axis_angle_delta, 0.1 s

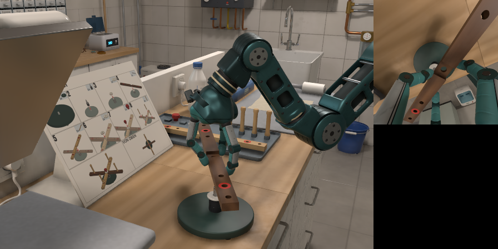R 260 481 133, 1 0 -100, -58 -81 0, 66, tips 0 -14 153, 48 27 152, -48 28 152. Base. Camera -286 1013 481, 72 -61 -33, -64 -77 1

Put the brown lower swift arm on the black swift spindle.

position: -2.7 1.4 -1.4; rotation: 0.05 0.09 0.99 3.9; gripper: 5.1; thumb: 0.0 1.4 -0.7; index: -0.6 -0.3 0.0; middle: 0.5 -0.3 0.0
base: 0.0 0.0 0.0
